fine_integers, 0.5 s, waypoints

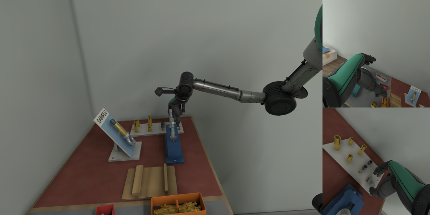R 437 -550 48, 1 0 -100, 19 -98 0, 42, tips 15 19 124, 23 75 125, 6 76 125, -10 40 67, -21 39 60. L 393 118 569, 49 -63 -60, -82 -56 -8, 96, tips 15 12 123, 21 -106 124, 4 -106 125, -13 -107 122, -28 -104 102. Base. Camera 532 255 398, -4 -94 -33, -100 7 -7
43678,-55029,4756,31242,2995,79,4158,1521,1877,12385,2341,7513,12516,595,7557,12484,-999,4024,6655,-2091,3910,5994,39326,11783,56868,22160,-12294,11657,9600,1503,1197,12309,2112,-10566,12424,398,-10620,12530,-1256,-10688,12155,-2815,-10438,10222,0,0,0

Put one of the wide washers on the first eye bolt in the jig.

43628,-55111,2301,31166,2981,17,4194,1534,1844,12390,2339,7533,12519,592,7576,12489,-1002,4024,6666,-2141,3918,6027,39317,11777,56871,22161,-12294,11658,9600,1503,1197,12309,2112,-10566,12424,398,-10620,12530,-1256,-10688,12155,-2815,-10438,10222,7,-6,2
